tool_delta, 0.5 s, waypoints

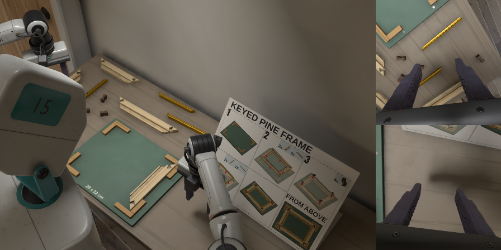R 25 1132 695, -1 100 0, 78 1 -63, 64. L -434 1024 1054, 0 100 0, -92 0 -39, 64. Base. Camera 2071, -1 75 66, 100 1 0

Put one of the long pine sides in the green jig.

R500501500499500500500 L445501528500500422500 B500500500
